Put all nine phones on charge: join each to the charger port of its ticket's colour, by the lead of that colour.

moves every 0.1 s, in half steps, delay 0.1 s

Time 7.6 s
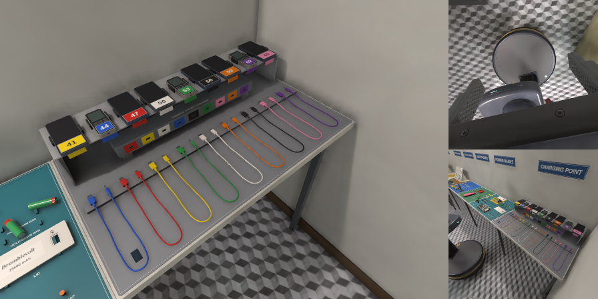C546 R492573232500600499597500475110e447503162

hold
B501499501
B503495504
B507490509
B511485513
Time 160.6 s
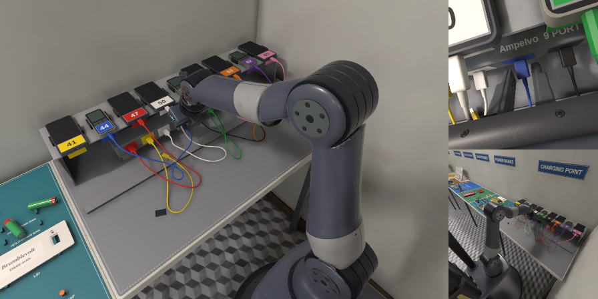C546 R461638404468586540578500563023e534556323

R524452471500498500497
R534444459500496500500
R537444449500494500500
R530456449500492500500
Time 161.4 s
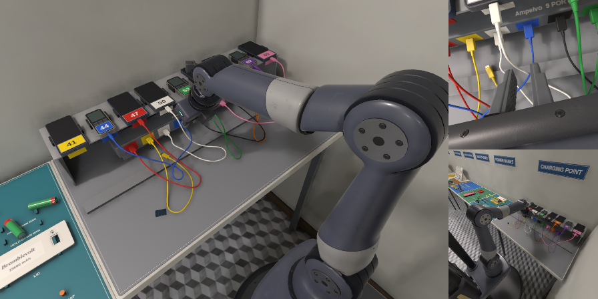C546 R470622389464586537573500569020e548550306

R464510445500492500500
R472508456500492500500
R482506471500492500500
R494502487
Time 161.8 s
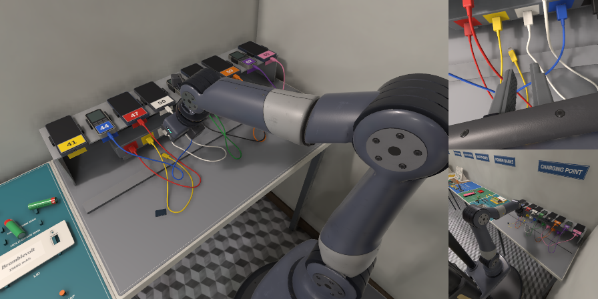C546 R463623376462586535568500573020e549550304

hold
hold
hold
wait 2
R501500502
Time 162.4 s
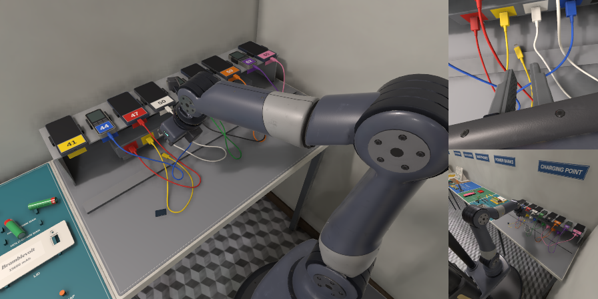C546 R461624374461586534566500575020e549550304

hold
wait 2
R495520511498494501500
R487542519498490501500
R477558523500490500500
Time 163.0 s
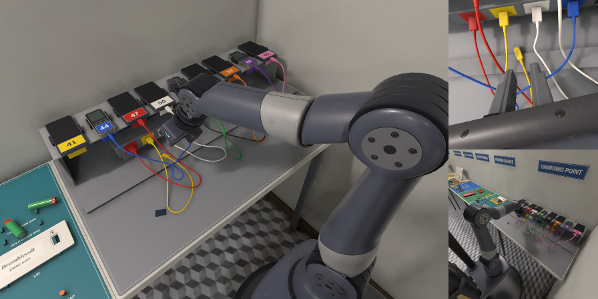C546 R461626374460586533564501576020e548550305

R472564522500488500500
R473560517500488500500
R475548510500490500500
R480534502500494500500
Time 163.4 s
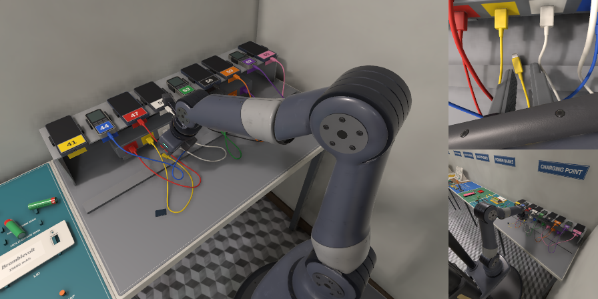C546 R454640379458586528557501582020e539552313

R482526498
R489516495
R496510498
R501504502
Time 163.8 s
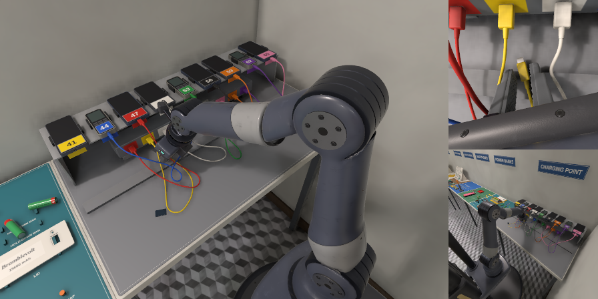C546 R451646379457586528555501583020e535554316

R501500502
R501500502500500500480
hold
hold
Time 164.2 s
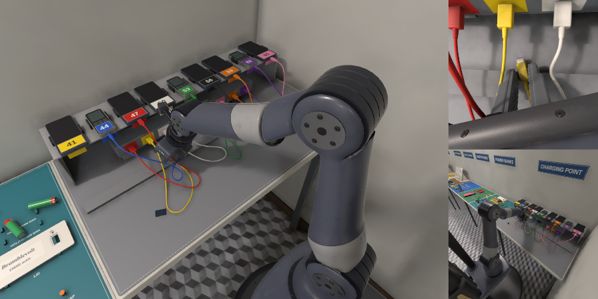C546 R451646379457586528555501583015e534554316

hold
hold
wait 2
R506480498
R514456495
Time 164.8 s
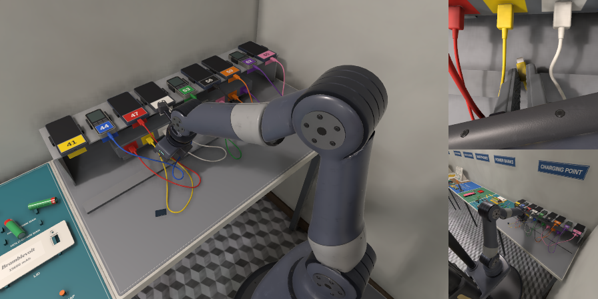C546 R451646379457586528555501583011e534554316

R521436492500502500500
R525430487500504500500
R523424484500508500500
R517424478500510500500
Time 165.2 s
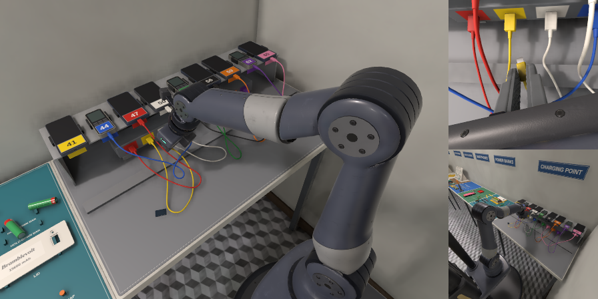C546 R455632377458586529557501582011e541552311

R498436477500510500500
R480448475500510500500
R453466472500510500500
R431476468500510500500
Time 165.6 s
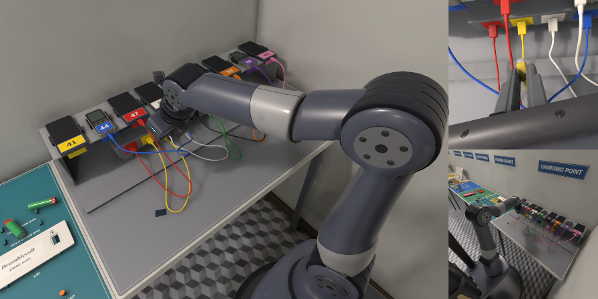C546 R453619372460586532564501577011e546551306

R416482464500510500500
R410484463498510501500
R405488462498510501500
R406492464500510500500
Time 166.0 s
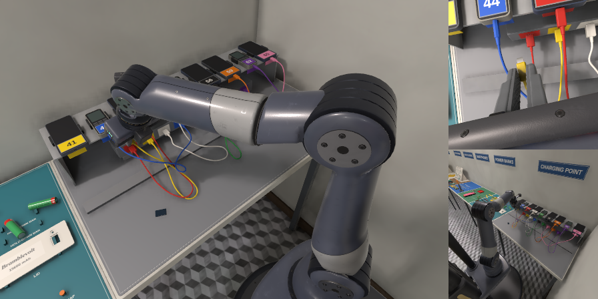C546 R434615364463586535570500572011e535553309

R407500465501510502500
R412508469500510503500
R422512477498510501500
R442512487500510500500
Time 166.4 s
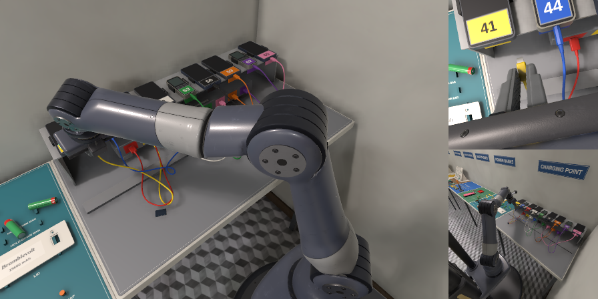C546 R416616357466586538575500567011e518559310

R460510499
R473506510
R490502510
hold
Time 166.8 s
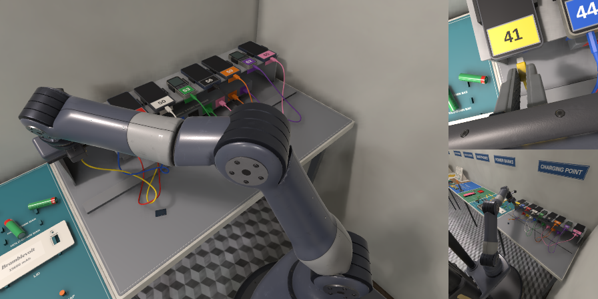C546 R405618356468586539578500563011e507565312

R503498500
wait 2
R500498500501500502500
R498498501
R498498504
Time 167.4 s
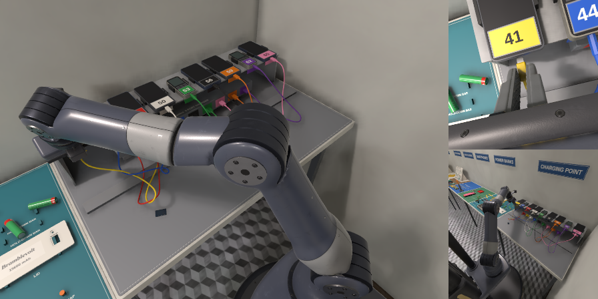C546 R405618356468586539577500563011e507565312

R497498510
R490500517
R485502523
R483504522
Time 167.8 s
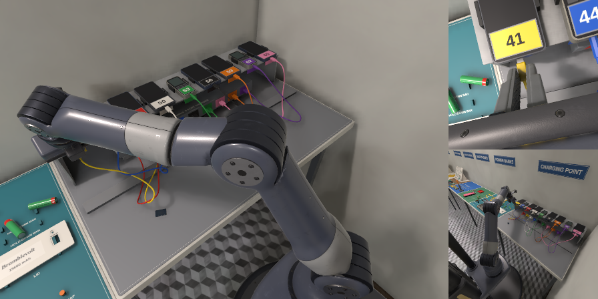C546 R404618357468586539577500563011e505567313

R490502514
R497500507
R503498498
R505498497
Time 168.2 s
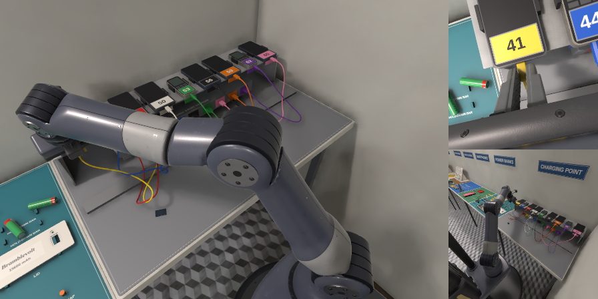C546 R403618358468586539577500563011e504567313

hold
hold
R504498499500500500510
R504498499500500500509
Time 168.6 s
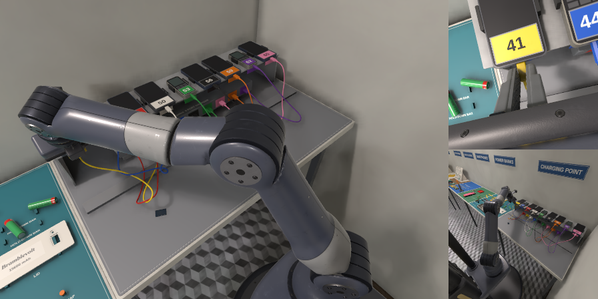C546 R403619358467586540577500563011e505566313

hold
hold
R505490494498494497500
R512476486496482491500
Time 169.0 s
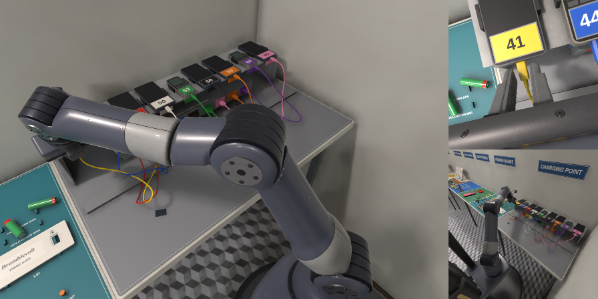C546 R404619358467586540577500563020e505566313

R523472474495474486500
R533480460495470486500
R544488444495470486513
R557490435495472486500
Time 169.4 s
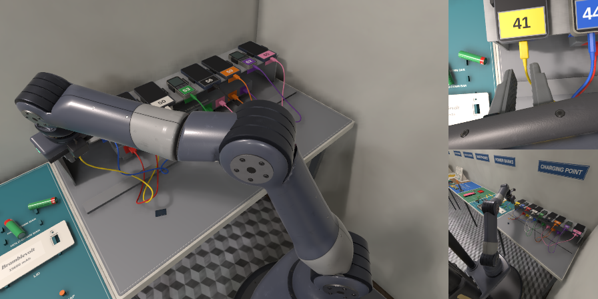C546 R408614352469590531565496576020e509564312

R564496435495472486500
R572502442494472485500
R576508449494472485500
R580512451494470485500
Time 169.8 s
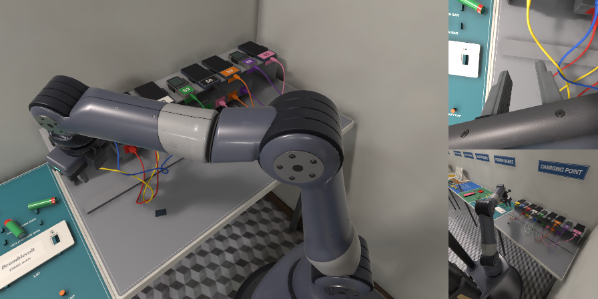C546 R423614337474594520544493590033e521557307

R579514459495472486500
R573516465495472486500
R565520481494472485500
R561528496494470485500
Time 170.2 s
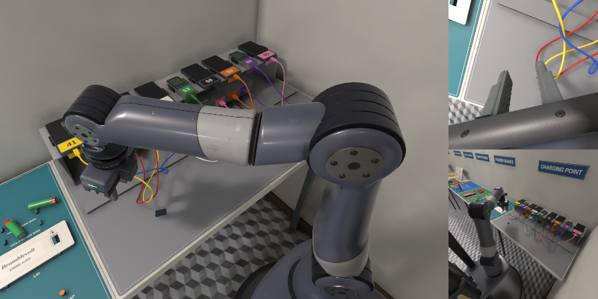C546 R438617329479597513525493597033e534553304

R555536512494472485500
R552544525494472485500
R542552524495472486500
R526554516495472486500
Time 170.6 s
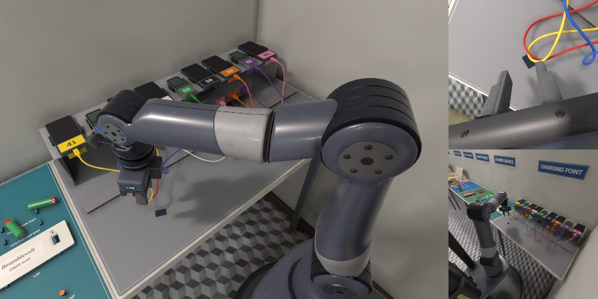C546 R451626332489599504499496600033e538552304

R513550508494470485500
R506542501495470486500
R502528499497478490500
R502512499
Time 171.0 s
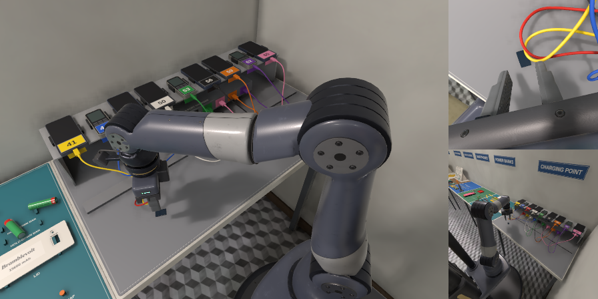C546 R454636333499600499477501597033e533553307

hold
R503498500500500500500
hold
hold
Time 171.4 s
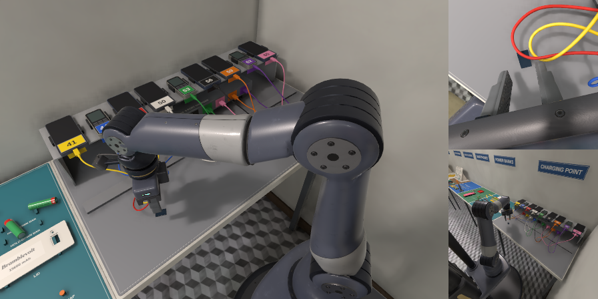C546 R454637333501600499475502597033e531554307

hold
R514512495500502500500
R522526489500504500500
R512536496500504500500
R499542506
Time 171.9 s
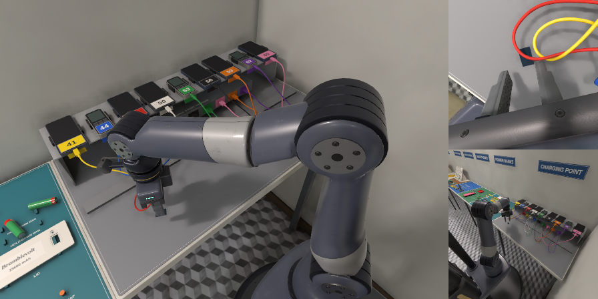C546 R456640331501600499477502597033e532553307

R493538510500502500500
R493530507
R498518504
R501508502
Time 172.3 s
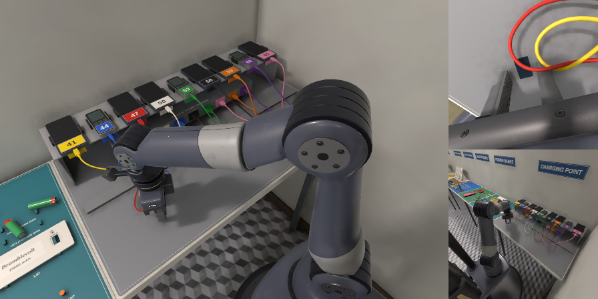C546 R455648333501600499478502598033e528555308

hold
hold
R500502500500500500497
hold
hold
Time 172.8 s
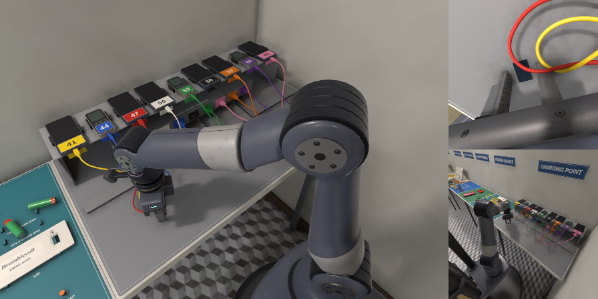C546 R455649333501600499478501598032e528555309

R502502499498500501497
hold
R503502498497500500497
hold
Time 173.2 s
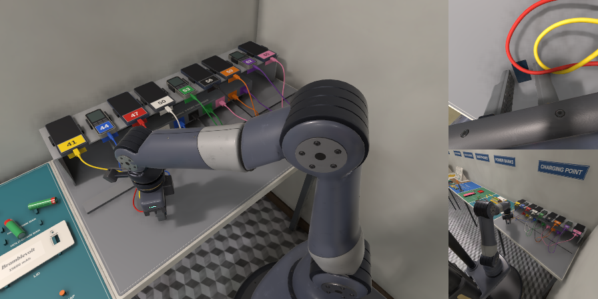C546 R455649333500600499478501598027e528555309

R503502498499500498497
hold
R502502496498500501497
hold
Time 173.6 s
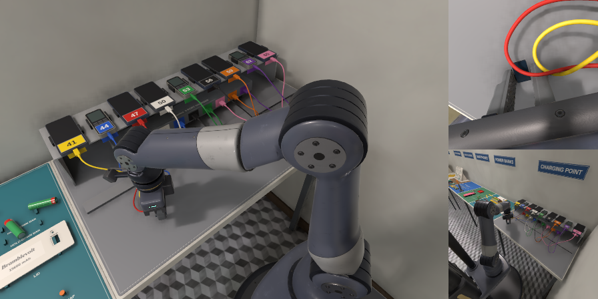C546 R455649333501600499478501598022e528555309

R502502496497500500497
hold
R502502496499500498497
hold
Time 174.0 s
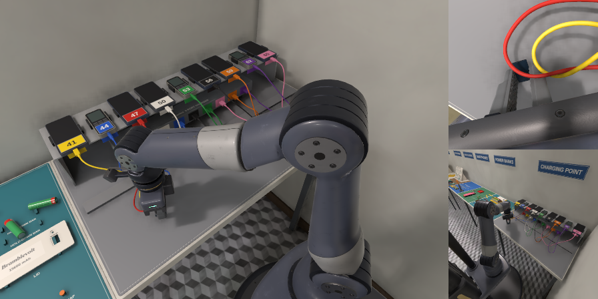C546 R455649333501600499478501598018e528555309

R502502499498500501497
R502502499
R502502499500500500497
hold
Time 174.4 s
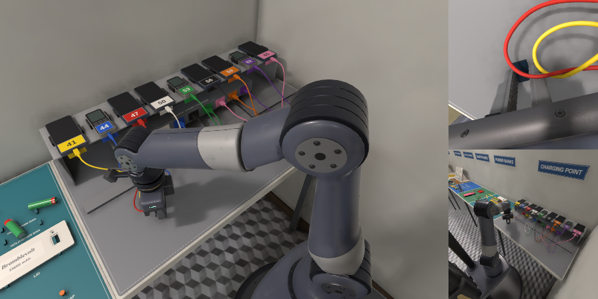C546 R455649333501600499478501598017e528555309

hold
R503494498
R504484495
R506478488498504501500
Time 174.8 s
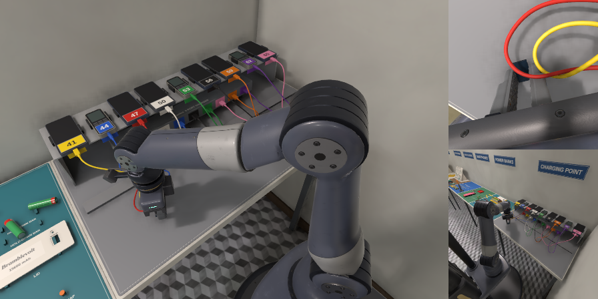C546 R455649333501600499478501598017e528555308

R507480483498508501500
R510482476500518500500
R509484471499528498500
R505488472499534498500
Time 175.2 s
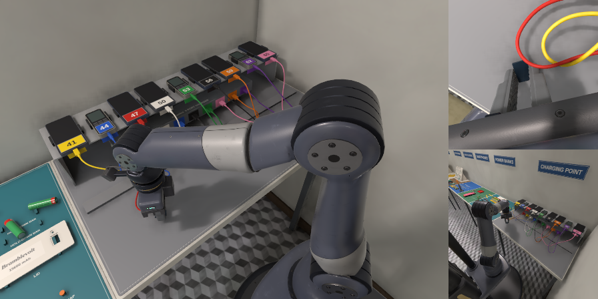C546 R456645329501600499486501599017e531554307

R498492472500534500500
R488496469500534500500
R481498467500534500500
R479498466500534500500
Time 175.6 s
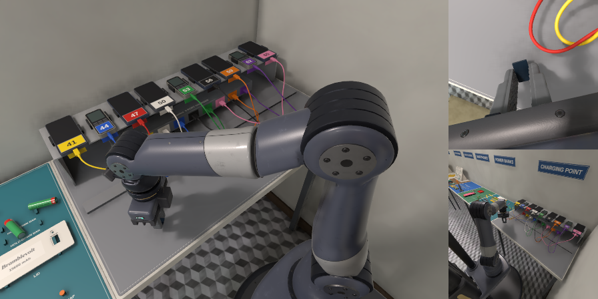C546 R456643324501600499508501600017e532553305

R480498465500534500500
R479498463498534501500
R480496465498534501500
R481498467499534498500
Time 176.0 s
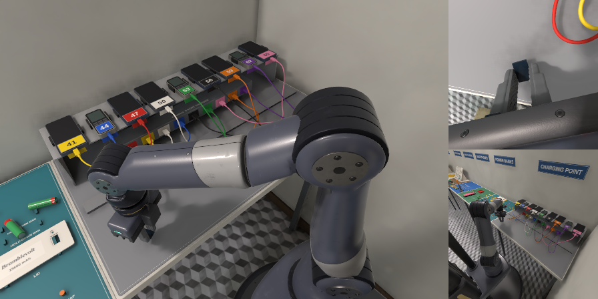C546 R451643316501600499534500594017e529554303

R481498469499534498500
R483500473500534500500
R488502476500534500500
R493508483498534501500
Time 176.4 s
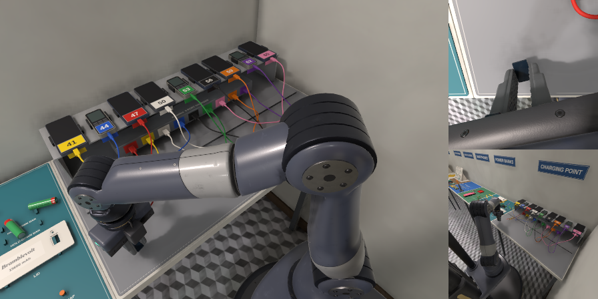C546 R446643308501600499560500580017e526555302

R496514491498532501500
R499518496500522500500
R502520499500510500500
R501518502
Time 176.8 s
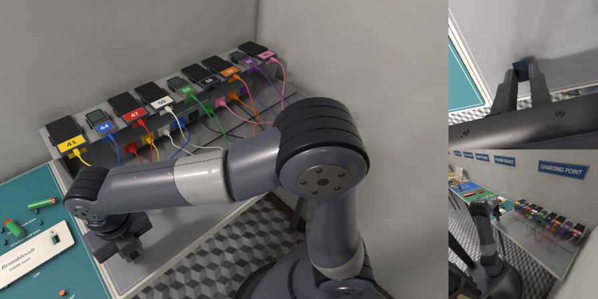C546 R445646305501600498576500565017e524556301

R501514502500502500500
R503508500
R503506500
hold
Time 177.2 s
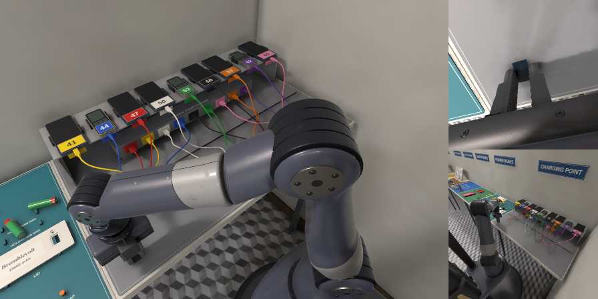C546 R445649305501600498578500563017e522556301

hold
R501502502500500500510
hold
hold
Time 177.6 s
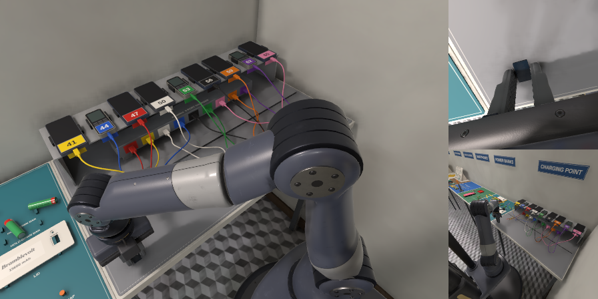C546 R445649305501600499578500563021e522556301

hold
R504488502
R504466502
R503438500
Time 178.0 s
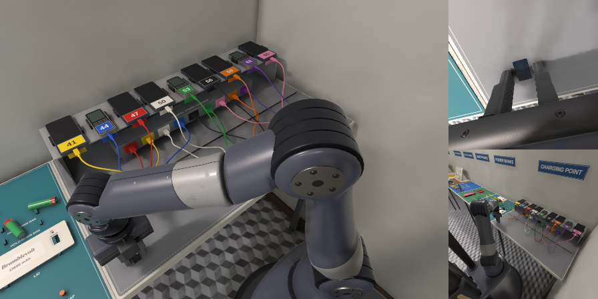C546 R445647305501600499578500563027e523556301

R503416500
R503406500
R503402500
R503404500
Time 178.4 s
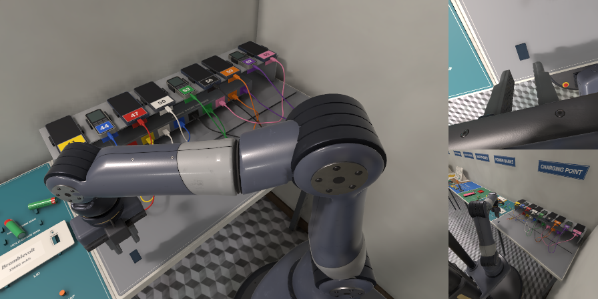C546 R445629305501600499578500563027e527554301

R503404500
R503412500
R503424500
R503438500
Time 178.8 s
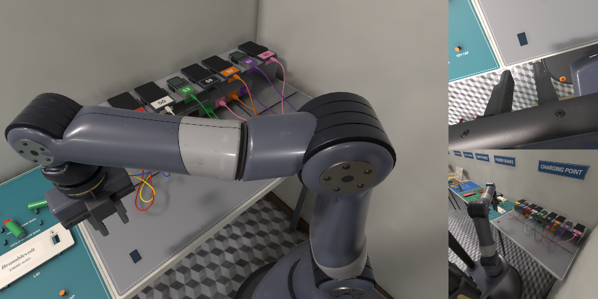C546 R445609305501600499578500563027e529554301

R501454502
R501472502
R503490500
R503498500
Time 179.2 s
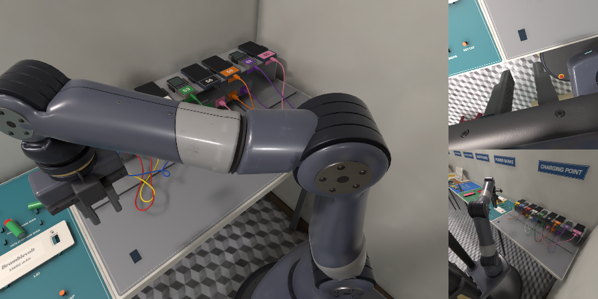C546 R445600305501600499578500563027e528554301

hold
hold
hold
hold
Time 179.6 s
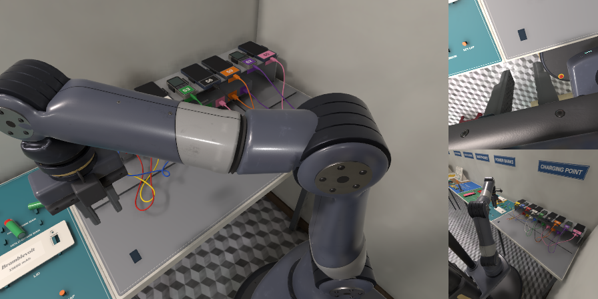C546 R445600305501600499578500563027e528554301

hold
hold
hold
hold
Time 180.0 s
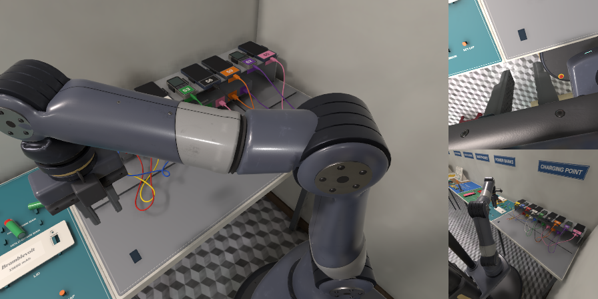C546 R445600305501600499578500563027e528554301

done
